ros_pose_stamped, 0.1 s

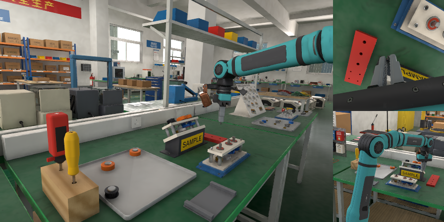R 590 -419 137, 0 0 -100, -30 96 -1, 8. Camera 500 513 340, 36 -91 -19, -93 -37 4
pose: {position: {x: 0.5905, y: -0.4195, z: 0.1372}, orientation: {x: -0.150, y: 0.989, z: -0.003, w: 0.001}}
gripper: {position: 0.0081}

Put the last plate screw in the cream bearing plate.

pose: {position: {x: 0.5666, y: -0.3771, z: 0.1420}, orientation: {x: -0.244, y: 0.970, z: 0.002, w: 0.000}}
gripper: {position: 0.0000}
